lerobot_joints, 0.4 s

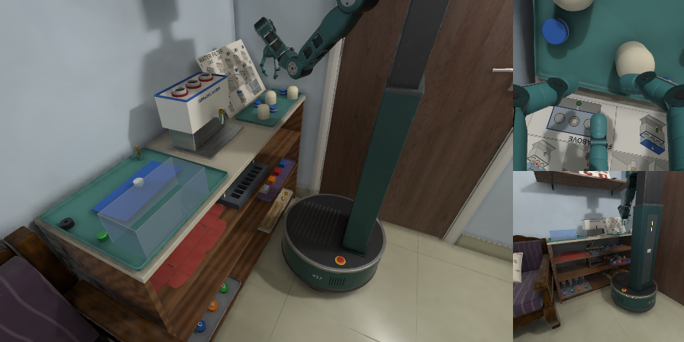R joints 24 34 91 -46 -110 -117, 477 -263 919, 1 -6 -100, 31 95 -5, 45, tips 0 -31 152, 27 16 152, -27 15 152. Torso joints 655. Base. Camera -75 1032 1362, 36 -71 -61, -90 -44 -2
{"j1.pos": 23.7, "j2.pos": 33.7, "j3.pos": 91.0, "j4.pos": -46.0, "j5.pos": -109.8, "j6.pos": -117.4, "grip.pos": 31, "thumb_x.pos": 0.0, "thumb_y.pos": -31.0, "thumb_z.pos": 152.2, "index_x.pos": 26.9, "index_y.pos": 15.6, "index_z.pos": 152.1, "middle_x.pos": -26.6, "middle_y.pos": 15.4, "middle_z.pos": 152.1, "t1.pos": 654.7, "forward.pos": 0.0, "left.pos": 0.0, "turn_left.pos": 0.0}

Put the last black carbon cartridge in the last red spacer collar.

{"j1.pos": 33.7, "j2.pos": 38.6, "j3.pos": 75.5, "j4.pos": -43.2, "j5.pos": -108.0, "j6.pos": -105.5, "grip.pos": 30, "thumb_x.pos": 0.0, "thumb_y.pos": -31.1, "thumb_z.pos": 152.2, "index_x.pos": 26.9, "index_y.pos": 15.8, "index_z.pos": 152.1, "middle_x.pos": -27.0, "middle_y.pos": 15.0, "middle_z.pos": 152.1, "t1.pos": 654.7, "forward.pos": 0.0, "left.pos": 0.0, "turn_left.pos": 0.0}
